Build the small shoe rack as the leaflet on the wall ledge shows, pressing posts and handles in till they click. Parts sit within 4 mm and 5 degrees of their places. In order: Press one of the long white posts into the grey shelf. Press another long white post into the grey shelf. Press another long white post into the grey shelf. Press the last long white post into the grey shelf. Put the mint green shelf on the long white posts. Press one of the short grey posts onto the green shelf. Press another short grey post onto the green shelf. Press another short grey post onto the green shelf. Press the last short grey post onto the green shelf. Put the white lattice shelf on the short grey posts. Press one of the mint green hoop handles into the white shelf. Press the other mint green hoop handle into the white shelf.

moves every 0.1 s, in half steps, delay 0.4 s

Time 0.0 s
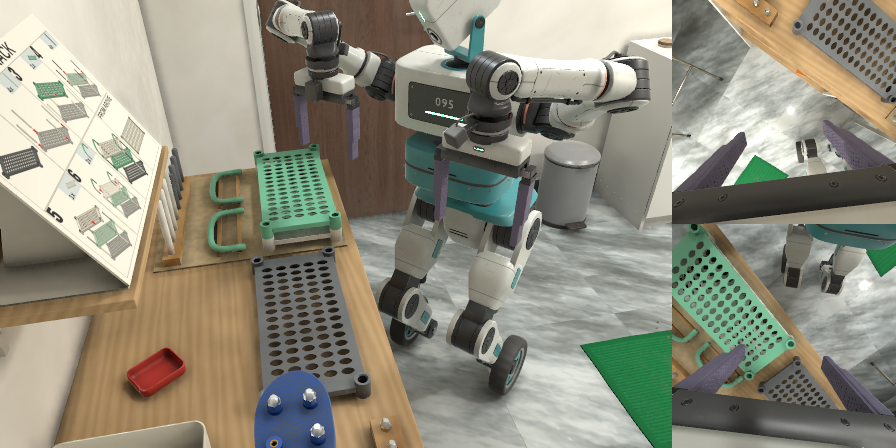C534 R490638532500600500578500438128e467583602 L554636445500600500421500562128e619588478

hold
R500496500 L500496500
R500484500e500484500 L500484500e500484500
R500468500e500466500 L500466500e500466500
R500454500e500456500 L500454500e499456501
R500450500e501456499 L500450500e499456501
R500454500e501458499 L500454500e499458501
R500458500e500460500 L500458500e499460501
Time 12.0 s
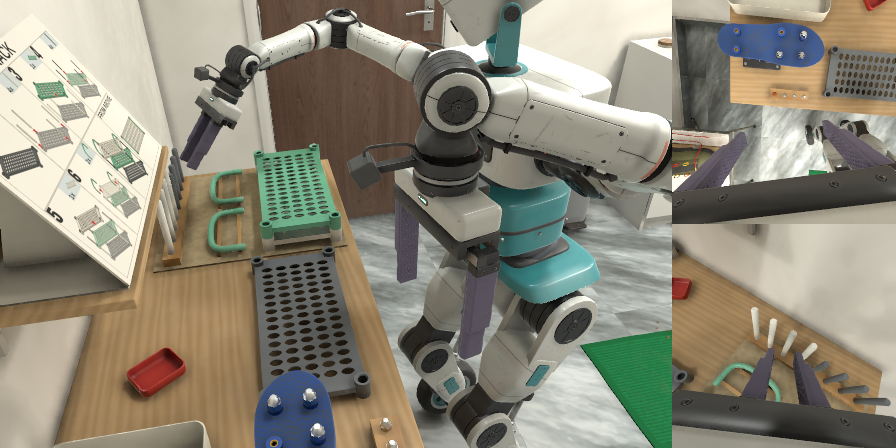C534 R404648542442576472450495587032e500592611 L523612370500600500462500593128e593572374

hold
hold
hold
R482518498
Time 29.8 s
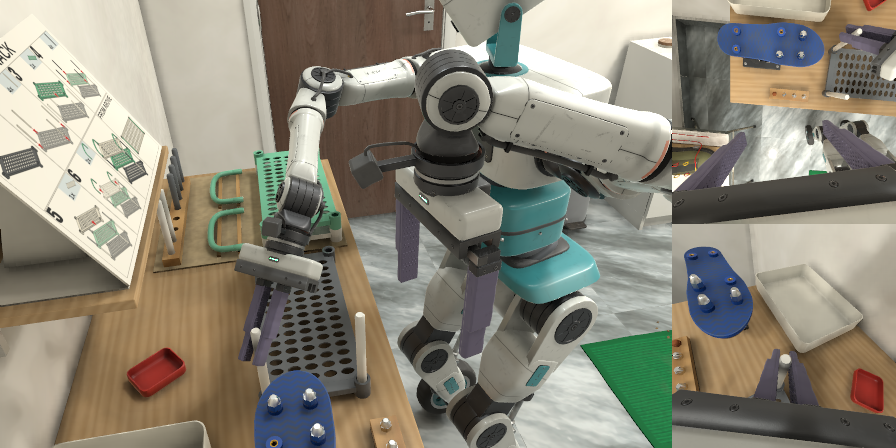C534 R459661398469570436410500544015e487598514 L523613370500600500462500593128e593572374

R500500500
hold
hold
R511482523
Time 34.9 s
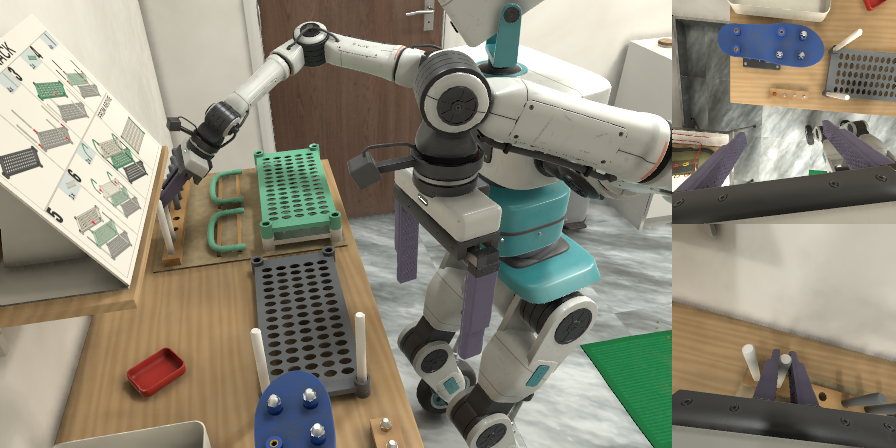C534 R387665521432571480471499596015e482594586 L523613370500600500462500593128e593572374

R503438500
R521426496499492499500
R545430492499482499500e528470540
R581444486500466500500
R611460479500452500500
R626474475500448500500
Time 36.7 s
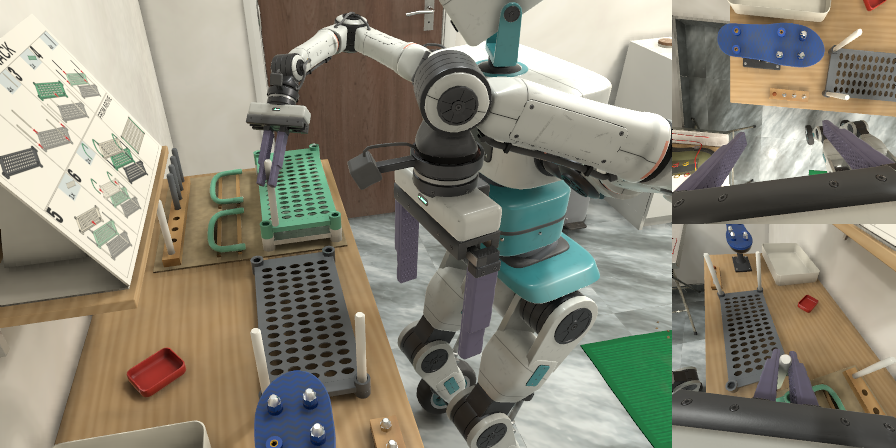C534 R460644505484571431402499522015e507597617 L523612370500600500462500593128e593572374

R541540491
R521524496
hold
hold
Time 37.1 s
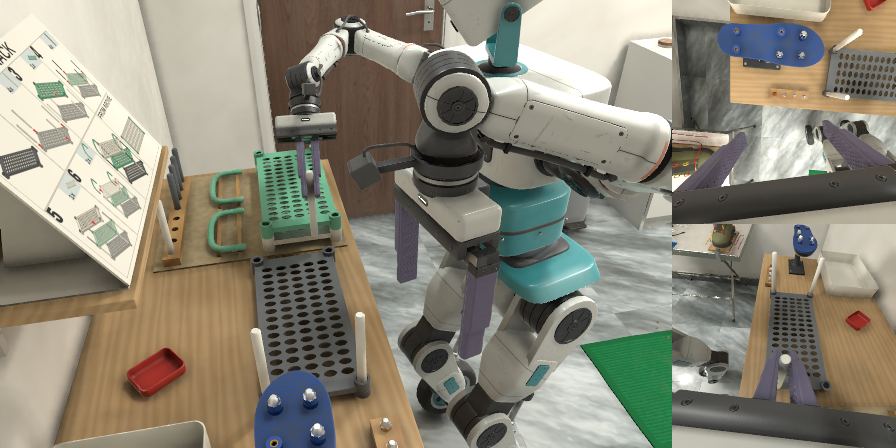C534 R480648500503571429400500495015e506598617 L523613370500600500462500593128e593572374

R499500499
hold
R500506500
R500516503
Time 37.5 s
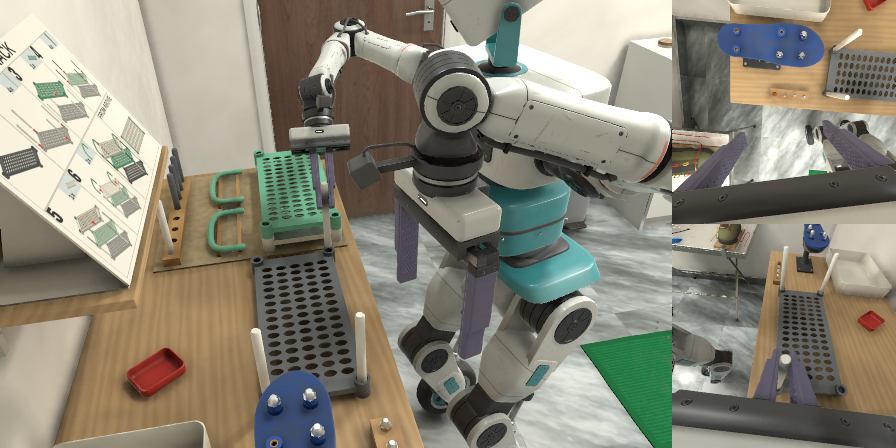C534 R488655498505571429400500493015e506600617 L523613370500600500462500593128e593572374

R500524503
R500528500e496498496
R500526500
R500522500
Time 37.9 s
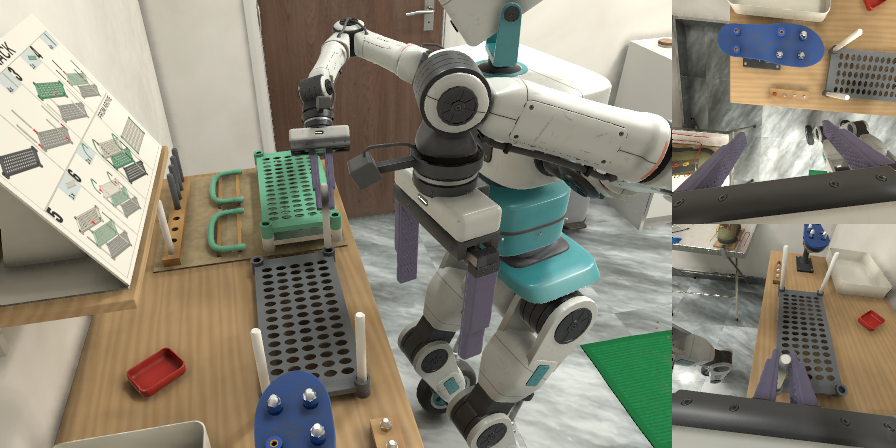C534 R488656498505571429400500493015e506600617 L523613370500600500462500593128e593572374

R500520500
R500526500
R499528501
hold
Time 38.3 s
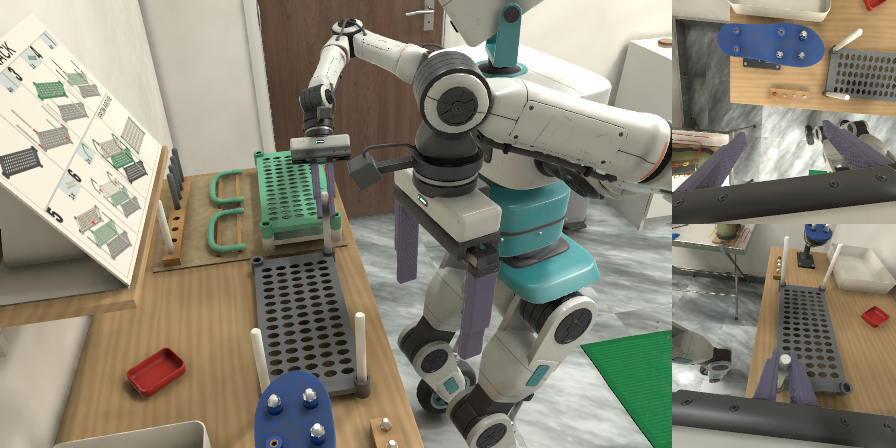C534 R488661498505570429400500493015e505600616 L523613370500600500462500593128e593572374

hold
hold
R500514500
R500504500501500499521
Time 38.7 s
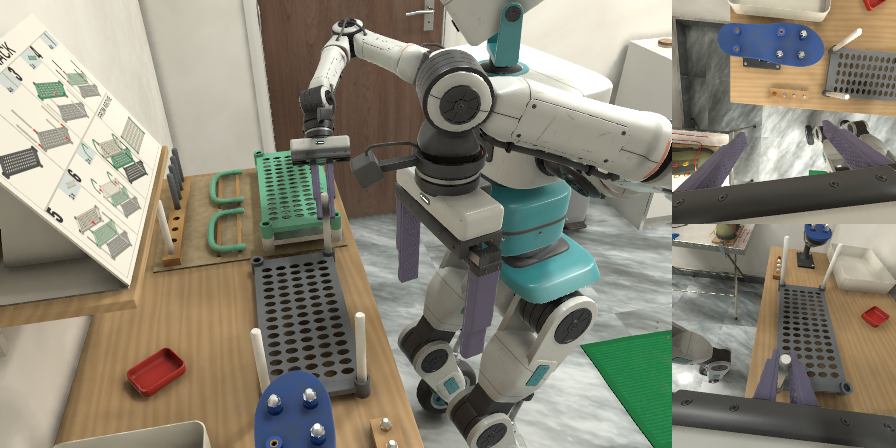C534 R487661498505570429400500493015e505600616 L524612370500600500462500593128e593572374

R500502500
R500500500
hold
hold
hold
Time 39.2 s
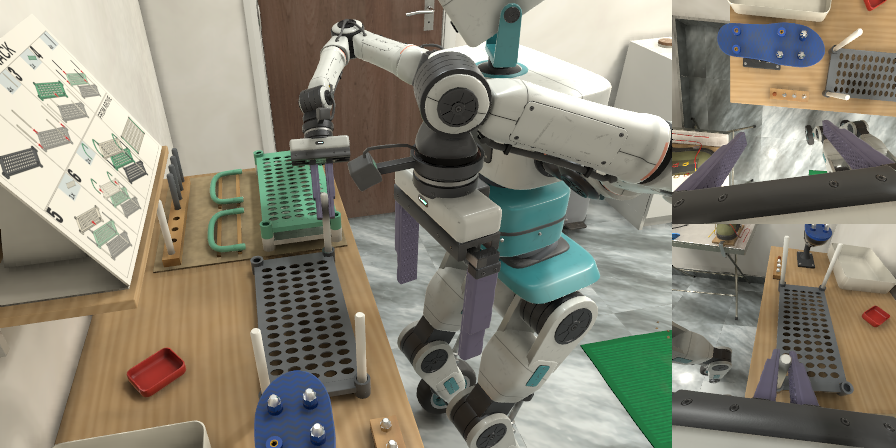C534 R487661498505571429400500493015e505600616 L523613370500600500462500593128e593572374

hold
hold
R500484523
R495466547
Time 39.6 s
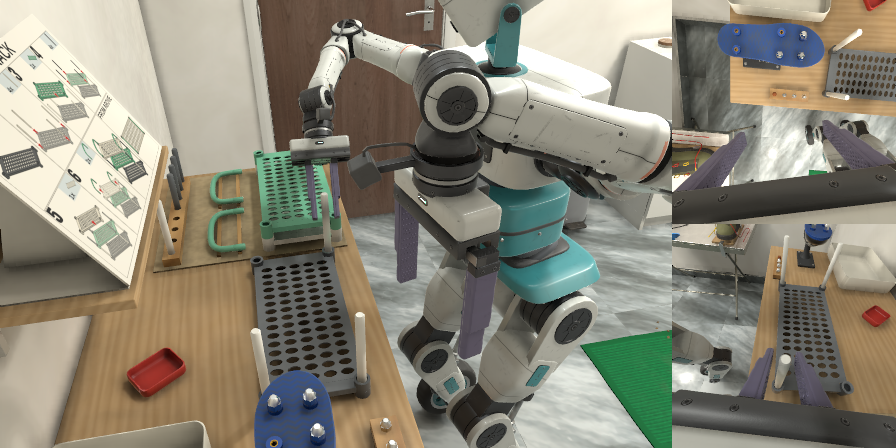C534 R487661498505571429400500493036e505600616 L523612370500600500462500593128e593572374

R489452566
R478450572500502500496
R443464553500518500500
R405482528500534500500
R381496509500542500500
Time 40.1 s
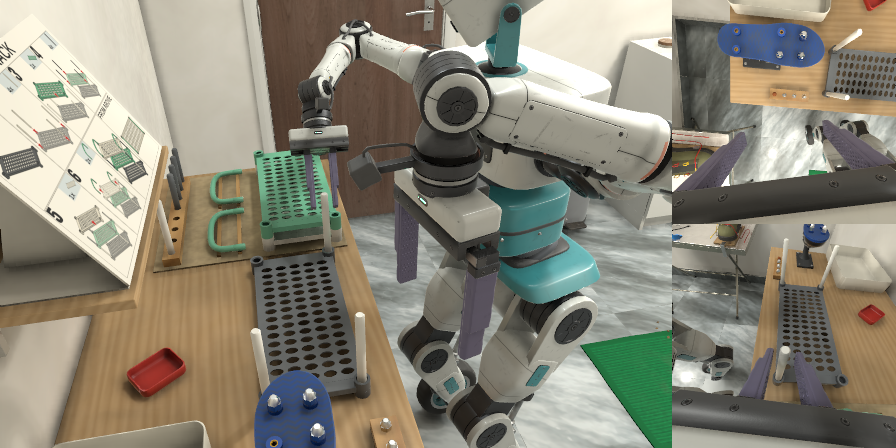C534 R487656505505571429400500493036e510602620 L523612370500600500462500593128e593572374

R374502499500544500500
R373504498501546501500
R373506498501546501500e454470470
R374506499500546500500e451466464
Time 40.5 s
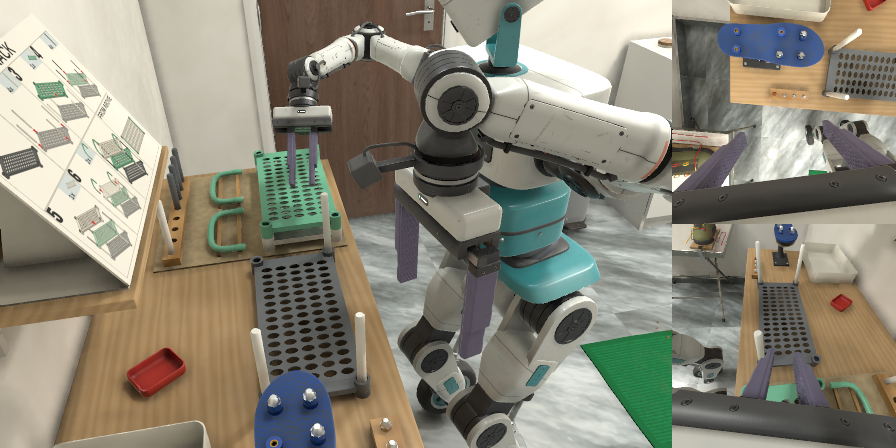C534 R471650514493570429401500510032e519605625 L523612370500600500462500593128e593572374

R373504501500546503500e448464455
R374506499500544503500e447472451
R376504501500544503500e446476444
R381504501500544500500e446472435
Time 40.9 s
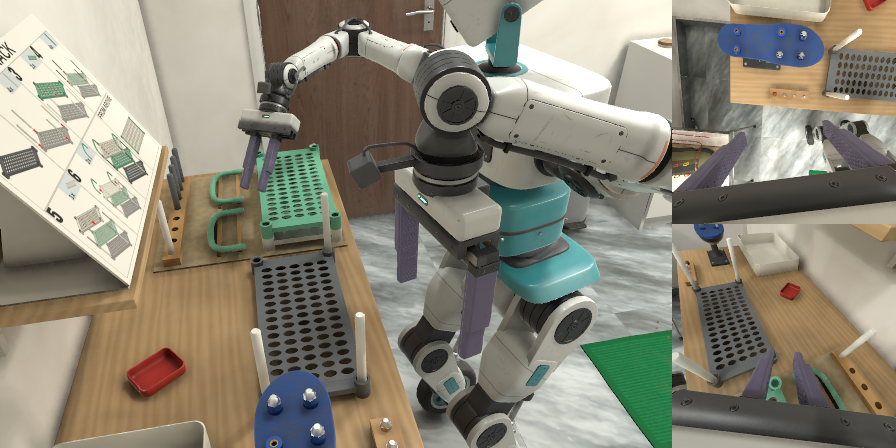C534 R444651514470571436410501543032e509600619 L523612370500600500462500593128e593572374

R391504502500540500500
R417502500500530503500
R445502500500520503500
R473500501500510503500
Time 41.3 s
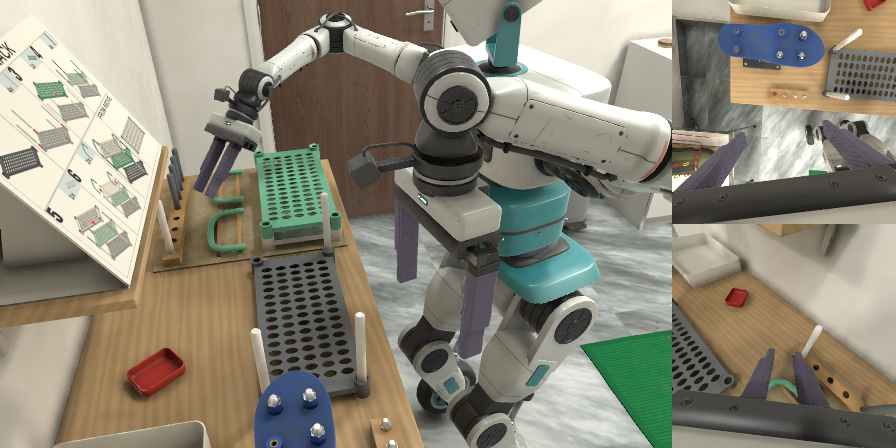C534 R416652514451571449428501570032e497594608 L523613370500600500462500593128e594572374

R492500500501504501500
hold
hold
R486518491
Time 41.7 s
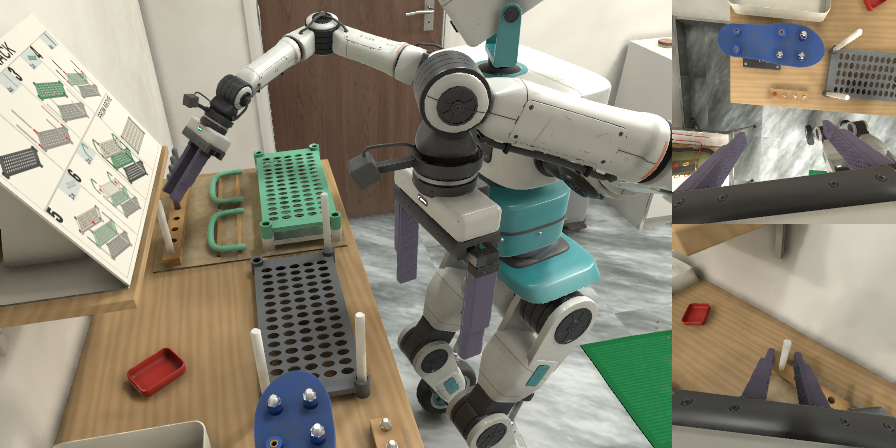C534 R400652514442571460443501582032e489591597 L523613370500600500462500593128e593572374

R469538483
R462546475
R462542475
R471534481
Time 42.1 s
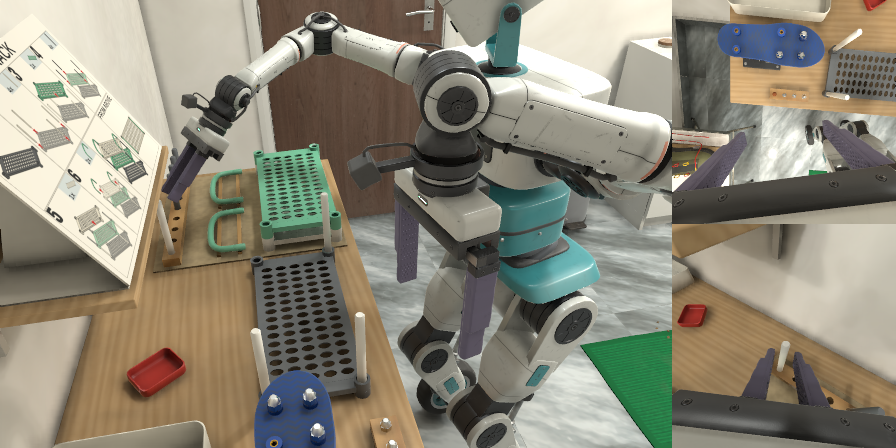C534 R400653514441571461444500583032e488590596 L523612370500600500462500593128e593572374

R479526487
R489514491
hold
hold
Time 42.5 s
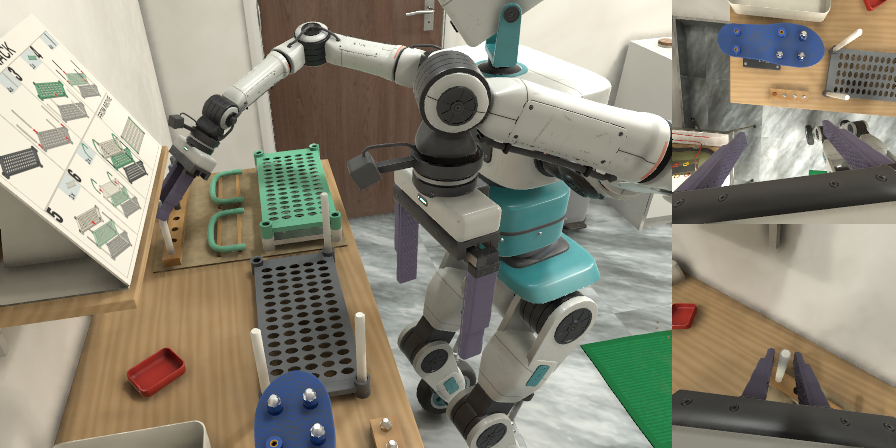C534 R392661509442571461444500583032e483594587 L523613370500600500462500593128e593572374

R500500503500500500468
R499500501
hold
hold
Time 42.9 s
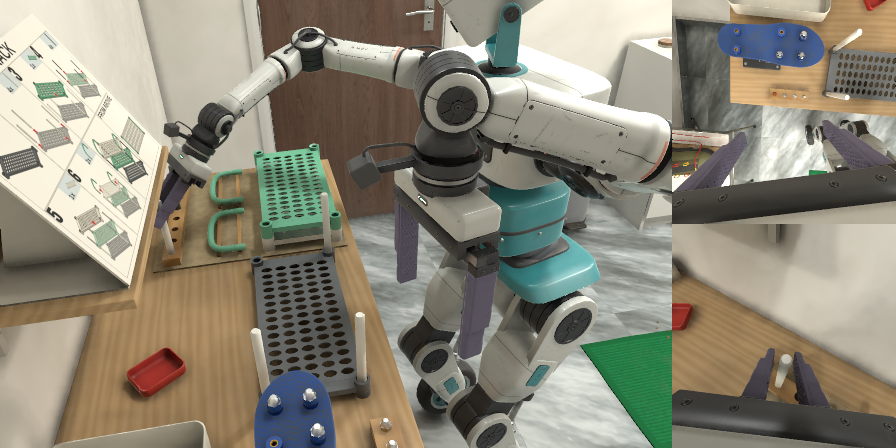C534 R390665507441571461444500583032e481596584 L523613370500600500462500593128e593572374

hold
hold
hold
hold
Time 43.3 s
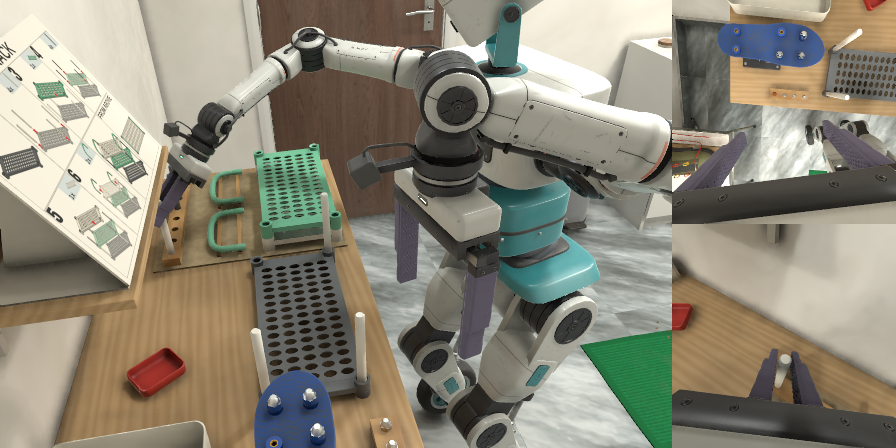C534 R389665508441571461444500583021e481596584 L523613370500600500462500593128e593572374

R500474500
R503446500e507474507
R514430503e512466516
R530430508500498500500e521468530
R559442515500494500500
R590458521500490500500
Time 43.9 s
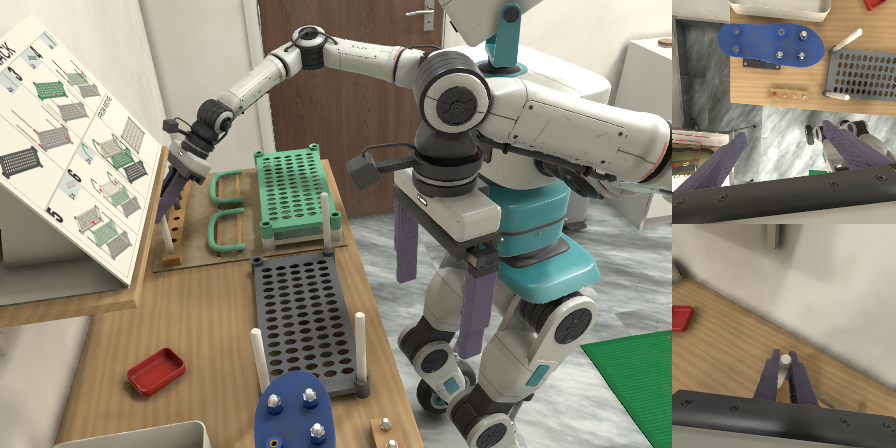C534 R389661508441571461444500583015e481595584 L523613370500600500462500593128e593572374

R607470522500488500500
R610478513499488499500
R609488489500488497500e536500543
R605500465501488499500
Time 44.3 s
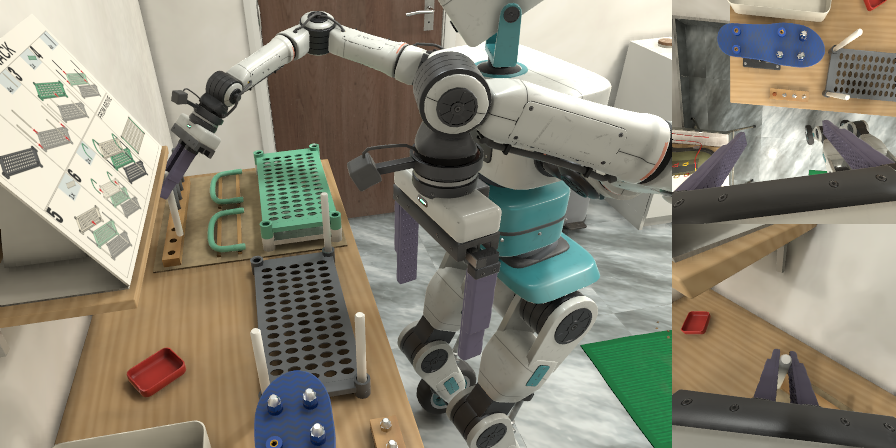C534 R399647510442571459442500581015e486589591 L523613370500600500462500593128e593572374

R590516444501488499500
R572526433499490499500
R553534440499494499500
R542536454
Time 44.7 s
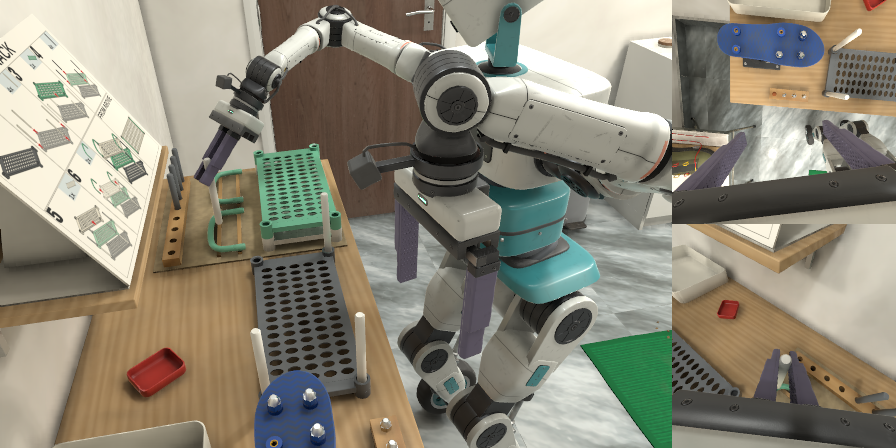C534 R420643511445570454436500577015e496589606 L523612370500600500462500593128e593572374

R532538467e479502473
R524536474e482502476
R513522485
R504508496
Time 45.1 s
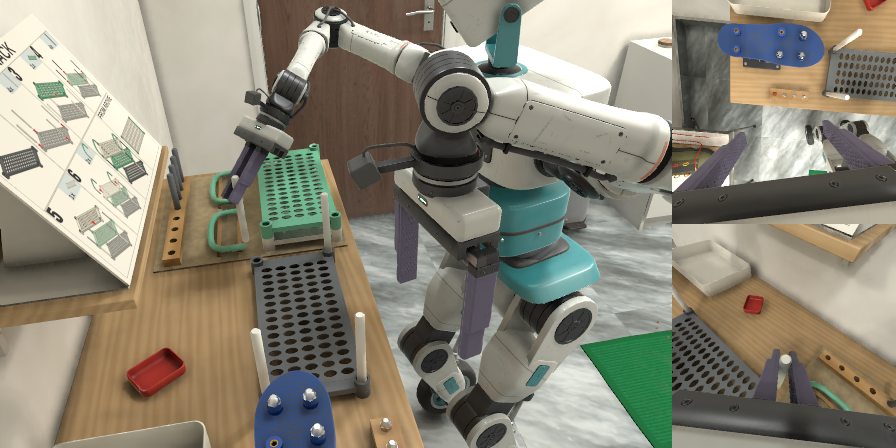C534 R437648499449571451431500573015e494589603 L523613370500600500462500593128e593572374

R500500500500498500500
hold
hold
R500510503
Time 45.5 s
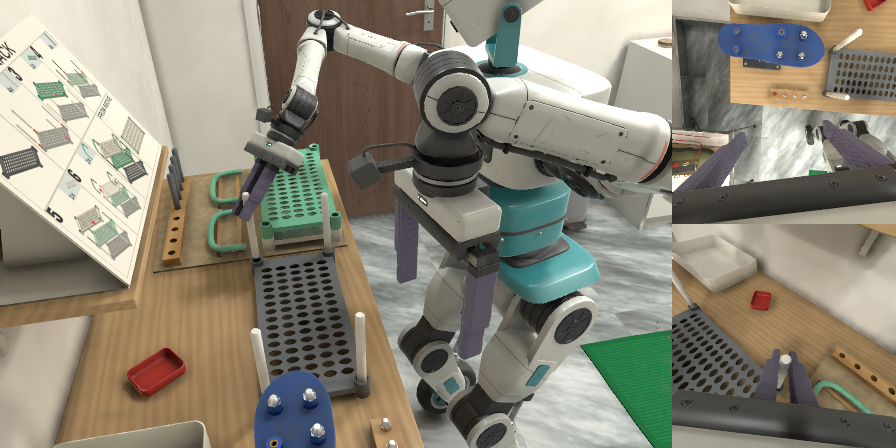C534 R442655493449571451431500572015e490589598 L523613370500600500462500593128e593572374

R500520503
R500526503
R499528501
R500528500
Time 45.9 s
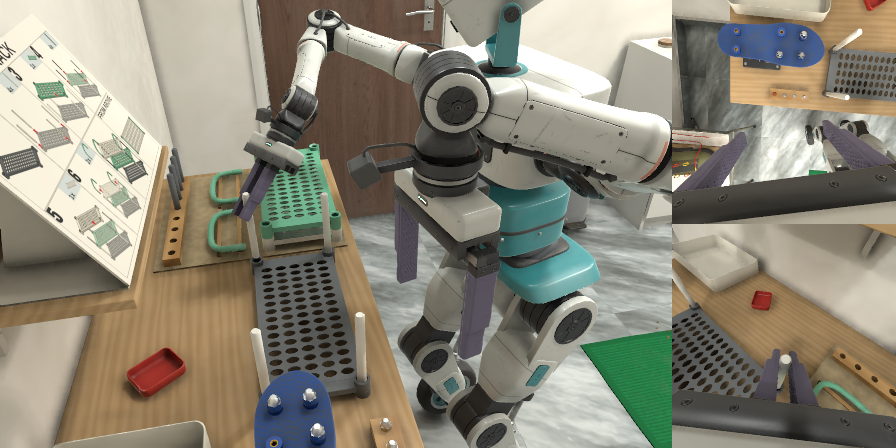C534 R442655493449571451430500572015e490589598 L523613370500600500462500593128e593572374

R501526499
R501526501
R499530501
R500530503
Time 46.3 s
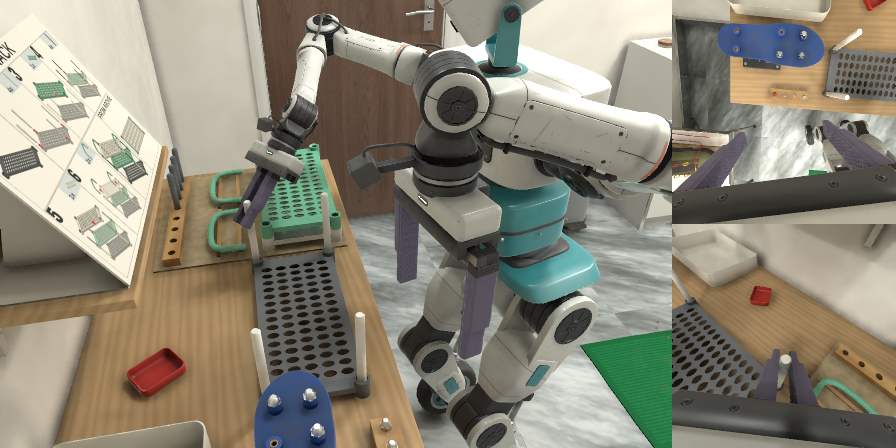C534 R442661494449571451430500572015e489592598 L523613370500600500462500593128e593572374

hold
hold
R500516503e499494496
R500504500501502499521e499490496
R500502500
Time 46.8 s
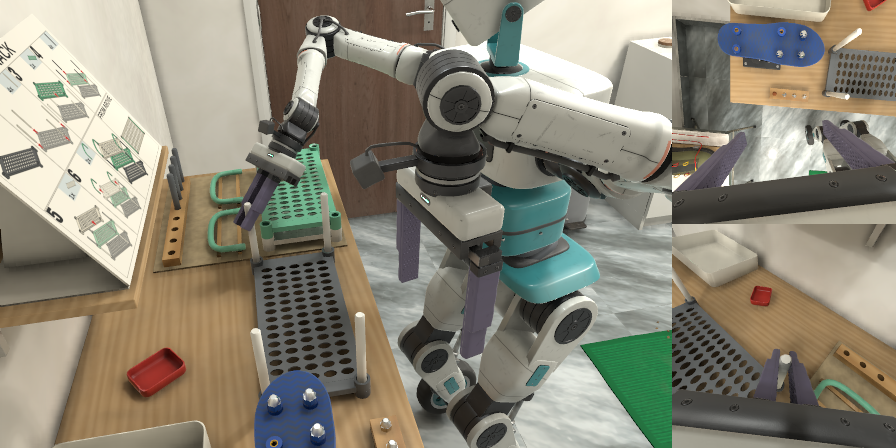C534 R442661493449570450430500572015e489593598 L524612370500600500462500593128e594572374

hold
hold
hold
R500498500501500499500
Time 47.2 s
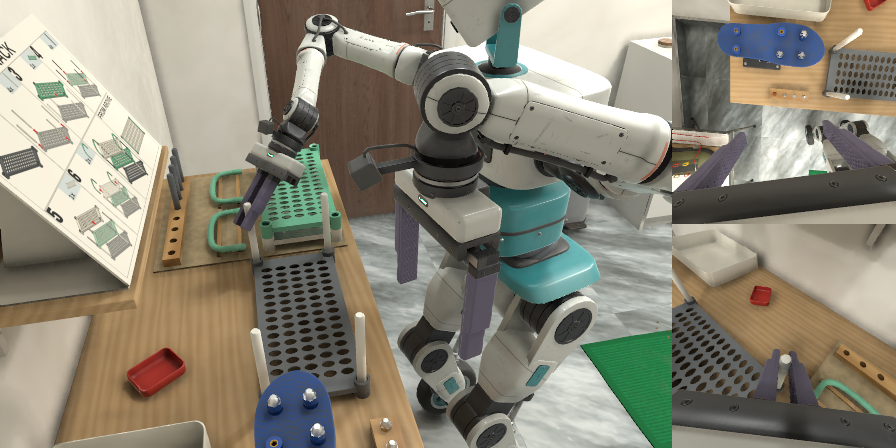C534 R442661493449570451431500572015e489592597 L523613370500600500462500593128e593572374

hold
hold
hold
R517484514
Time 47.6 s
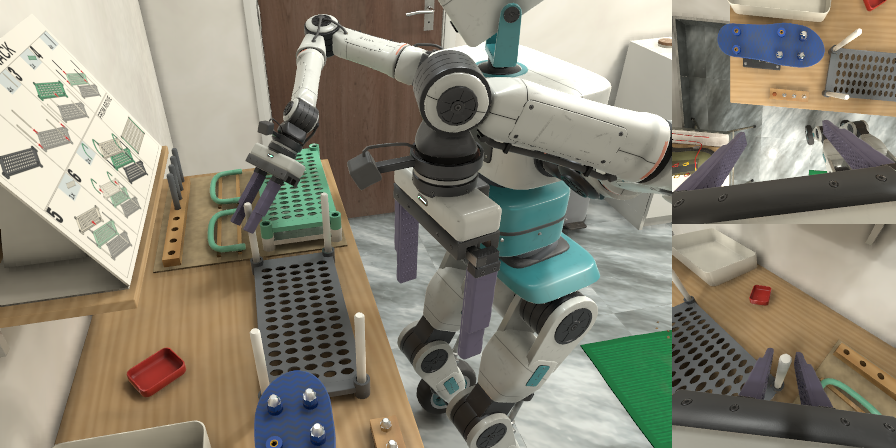C534 R442662493449571451431500572036e489592597 L523612370500600500462500593128e593572374

R535466533
R546454553
R547450566501500499514
R530466588506504492500
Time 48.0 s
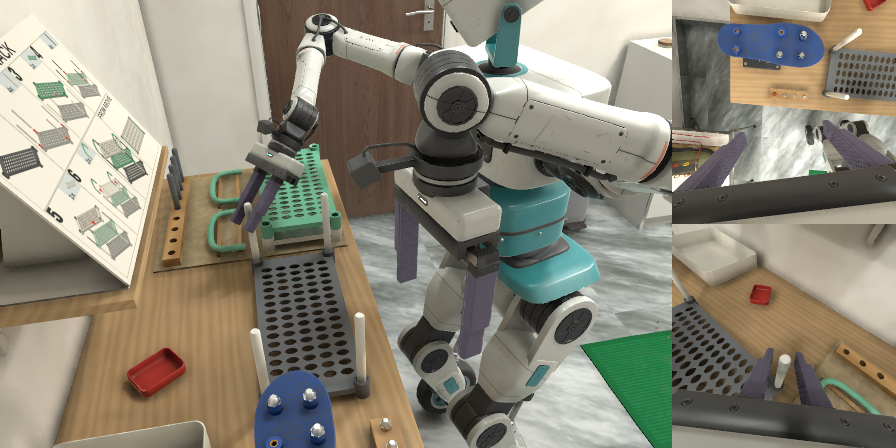C534 R443661494449571451431500572036e489592597 L523613370500600500462500593128e593572374

R510486608513506485500
R492502616514506480500
R482510620516506479500
R478512621517506478500
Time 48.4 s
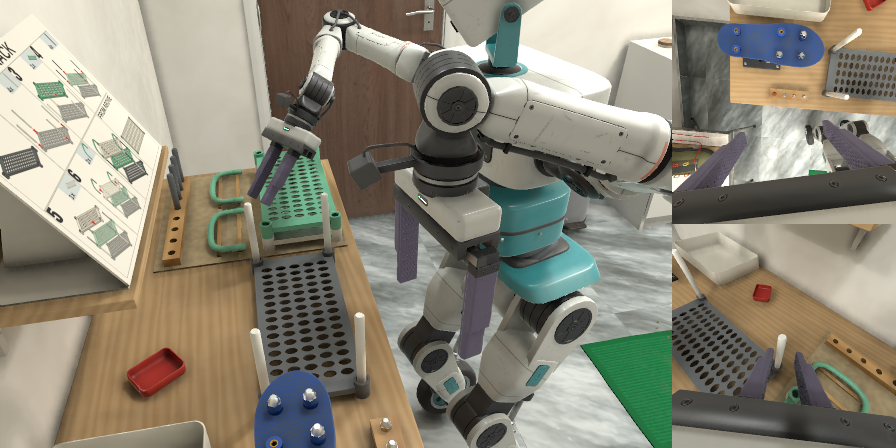C534 R452651506449572452431500572036e499593610 L523613370500600500462500593128e593572374

R478510621517506478500
R480512623517506478500
R478512624517508480500
R478510624517508480500
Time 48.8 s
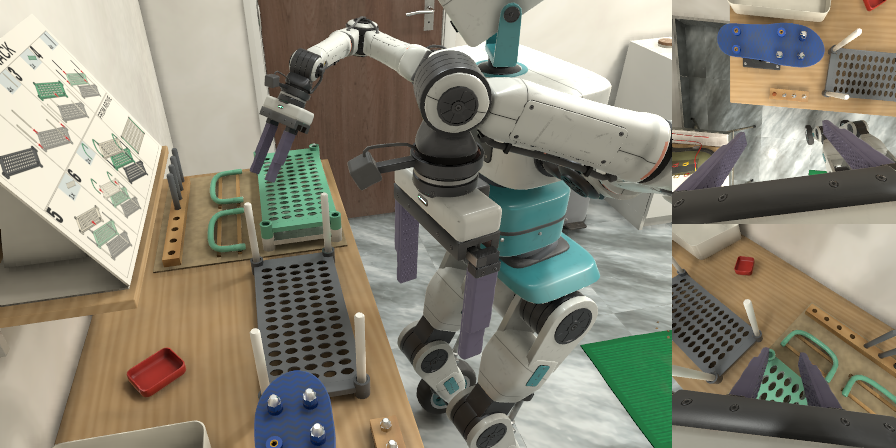C534 R451651529457581461434501575050e514601622 L523613370500600500462500593128e593572374

R480510623517508478500
R480510623519508479500
R480510623519506479500
R478510624519506479500
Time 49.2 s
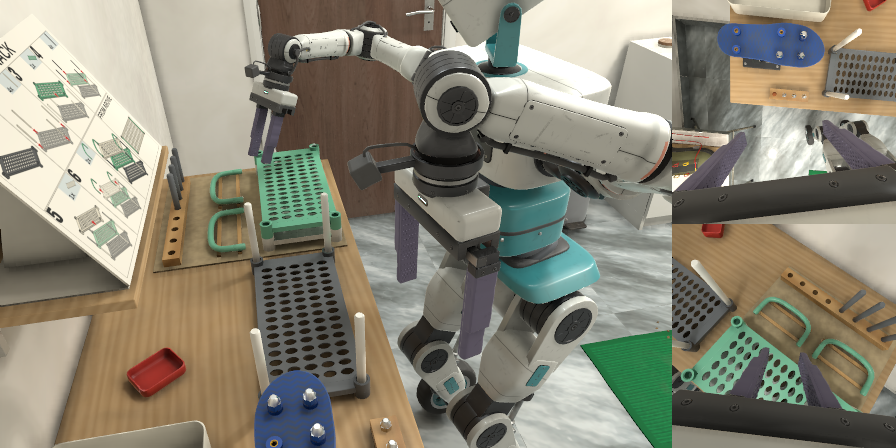C534 R446653559470592474438502579050e520605625 L523613370500600500462500593128e593572374

R480510623517508480500
R480512620519508479500e469470483 Le500500500
R481514610519508479500
R486524578513506487500
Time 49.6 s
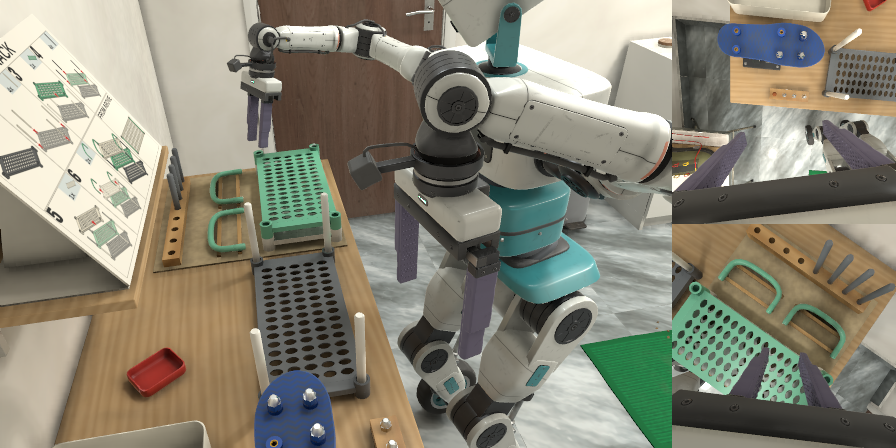C534 R441655585485598487442502582050e519605625 L523613370500600500462500593128e593572374

R494542539507502496500
R497530517
hold
hold
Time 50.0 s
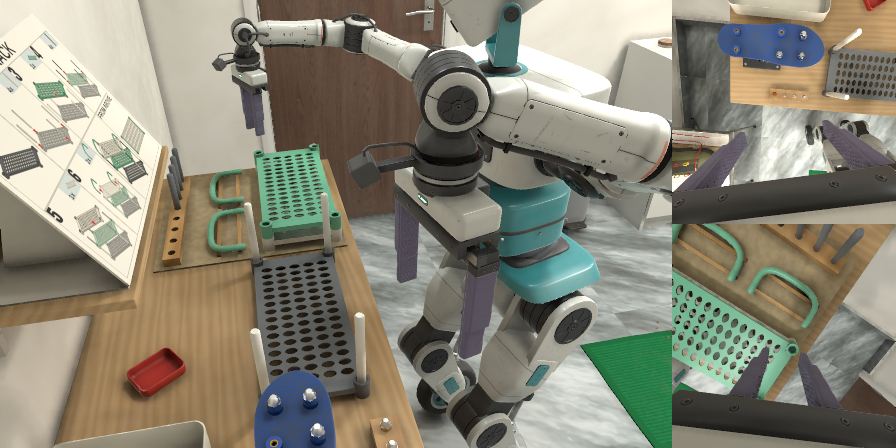C534 R437658609500600498447502585050e512599621 L523613370500600500462500593128e594572374

hold
R497522500
R497546500
R497554500
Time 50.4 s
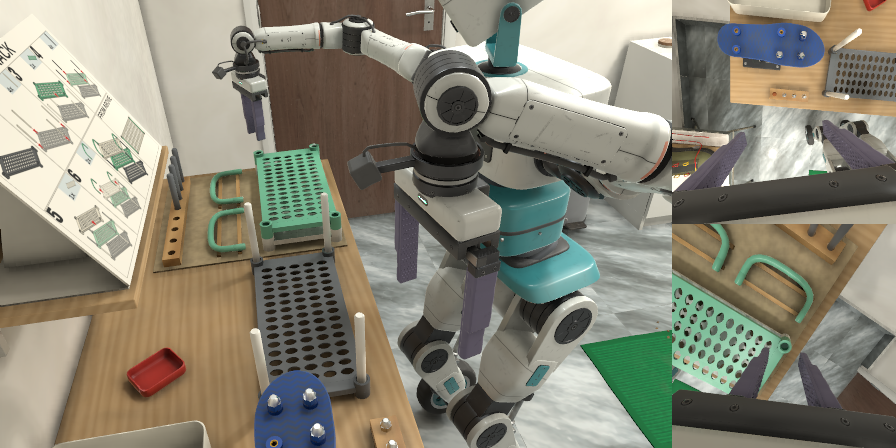C534 R437663612500600500447500585050e511599621 L523613370500600500462500593128e593572374

R497550500
R497542500
R500532500
R500516500
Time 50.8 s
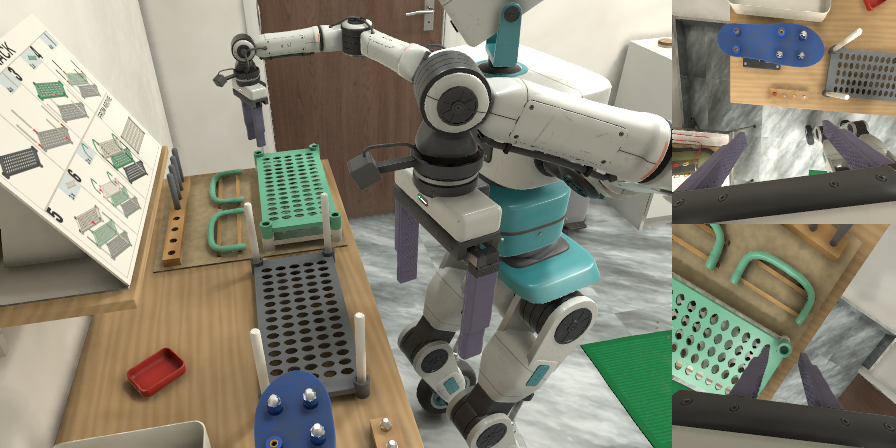C534 R436670612500600500447500585050e511600620 L523613370500600500462500593128e593572374

R500504500
hold
R500500500500500500460
R500500500500500500460
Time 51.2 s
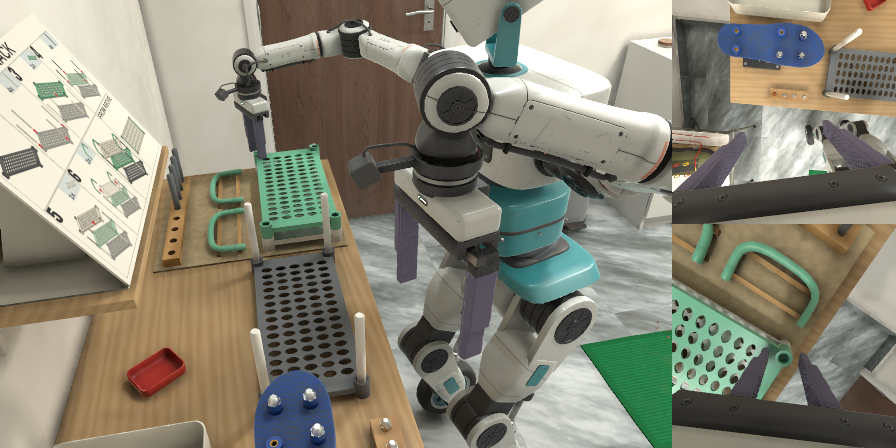C534 R436678612500600500447500585050e510601620 L523613370500600500462500593128e593572374

R500500500500500500460
hold
R500500500500500500469
hold
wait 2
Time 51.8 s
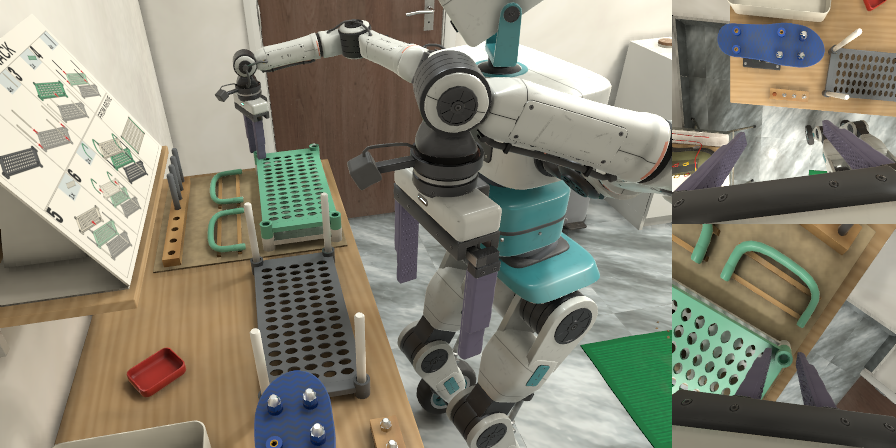C534 R436678612500600500447500585042e510601620 L523613370500600500462500593128e593572374

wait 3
R500478500
R500454500
R500432494
R503414492
R503396489
R502384484
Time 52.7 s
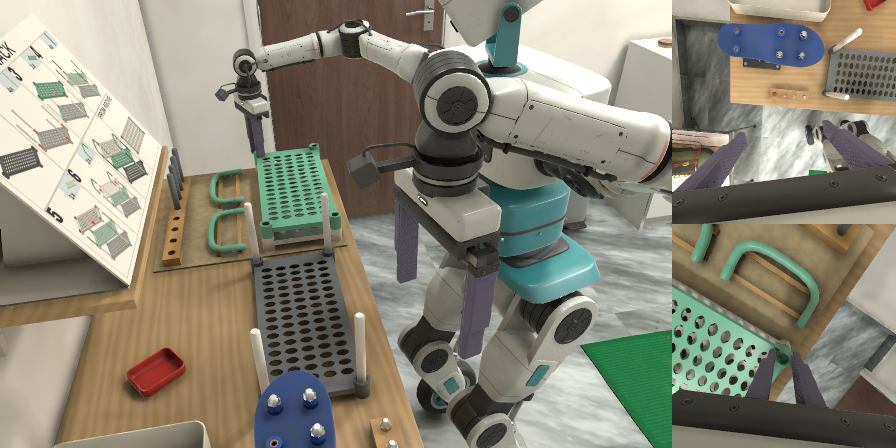C534 R436677612500600501447499585026e510601620 L523613370500600500462500593128e593572374

R502382470
R505392451
R508424422
R510458396497500497500e482468478
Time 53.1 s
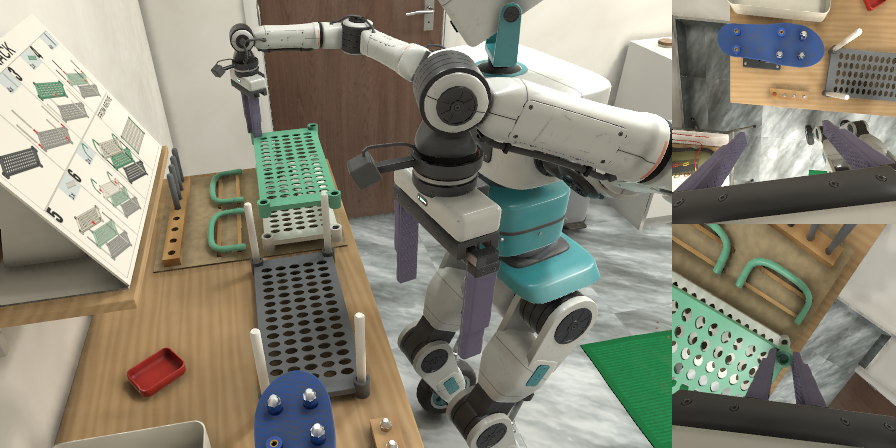C534 R436658611499600501447499585026e511599620 L523613370500600500462500593128e593572374

R510484381
R511496376
R512502374494498497500
R512502374
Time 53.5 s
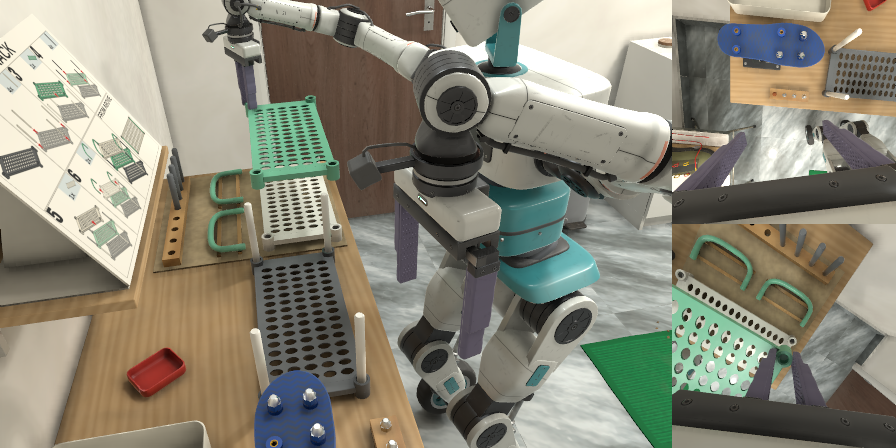C534 R437636600499600501447499585026e507592616 L523613370500600500462500593128e593572374

R512502374
R512502374494500497500e464472448
R511500373e464472443
R509500374e463476436
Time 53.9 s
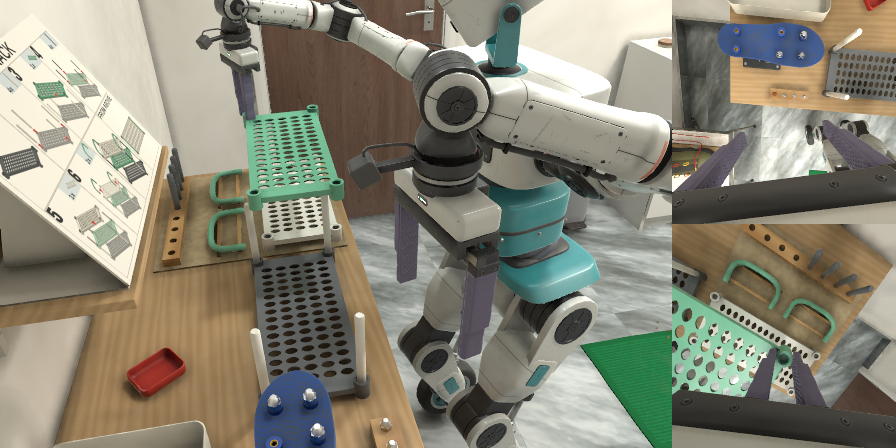C534 R439634574500600501448499585026e501587610 L523613370500600500462500593128e593572374

R511502376e464476429
R512502374494498497500e467478423
R512500374
R511500379
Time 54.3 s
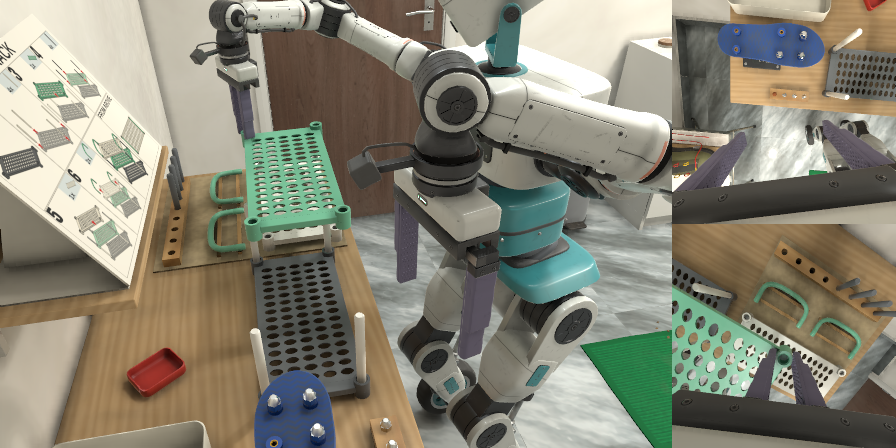C534 R442634546500600500448500585026e493581599 L523612370500600500462500593128e593572374

R509504397496500499500
R507508418
R504516441
R504520458
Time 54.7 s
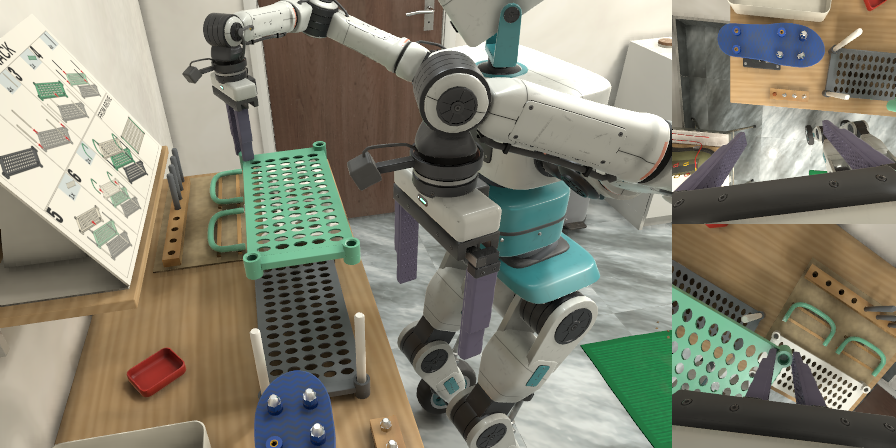C534 R445634519501600499448501585026e486576581 L523613370500600500462500593128e593572374

R502514479
R502504493
hold
R500498500496500499500
